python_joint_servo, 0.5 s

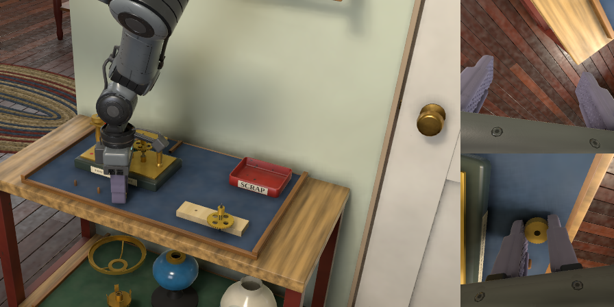R joints 24 69 -74 101 -45 -27 -4, 270 -401 28, 0 0 -100, -93 -36 0, 25. L joints 74 17 -94 99 -75 -14 -63, 393 -11 218, -2 -16 -99, -79 -60 11, 94. Torso joints 548. Base. Camera -637 -917 723, 83 26 -50, 33 -94 6
right.servo_j([0.419, 1.211, -1.288, 1.763, -0.785, -0.465, -0.074])
right.gripper.move(0.025)
left.servo_j([1.284, 0.291, -1.636, 1.735, -1.310, -0.251, -1.095])
left.gripper.move(0.094)
torso.move(0.548)
base.move(0.000, 0.000, 0.000)

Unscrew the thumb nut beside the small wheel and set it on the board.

right.servo_j([0.418, 1.212, -1.289, 1.765, -0.782, -0.467, -0.076])
right.gripper.move(0.040)
